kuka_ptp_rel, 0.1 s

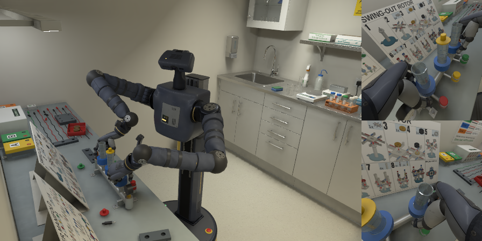R joints 117 18 -119 120 -109 90 -8, 501 -85 105, 36 18 -91, 45 -89 0, 43, tips 14 7 124, 15 86 125, 7 44 65, -10 42 58, -22 41 52. L joints 70 40 -60 84 100 -72 -4, 567 115 105, -32 -25 -91, -65 76 1, 42, tips 15 -7 124, 15 -86 125, 6 -43 66, -9 -41 59, -22 -40 53. Torso joints 636. Base. Camera 1217 928 793, -73 -57 -38, -63 78 4

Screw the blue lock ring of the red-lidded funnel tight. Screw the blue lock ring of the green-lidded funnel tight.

R: PTP_REL {A1 1.14, A2 4.00, A3 -1.63, A4 2.17, A5 -4.78, A6 -6.25, A7 -7.70}
R: GRIP(42.9)
R: SET_middle({middle_x 0.0, middle_y 0.3, middle_z 2.2})
R: SET_ring({ring_x 0.1, ring_y -1.0, ring_z 4.1})
R: SET_little({little_x -0.1, little_y 1.0, little_z 2.4})
L: PTP_REL {A1 0.35, A2 2.45, A3 -1.50, A4 5.75, A5 -7.42, A6 2.75, A7 14.08}
L: GRIP(43.7)
L: SET_middle({middle_x 0.0, middle_y 0.2, middle_z 2.6})
SET_torso({t1 -1.7})
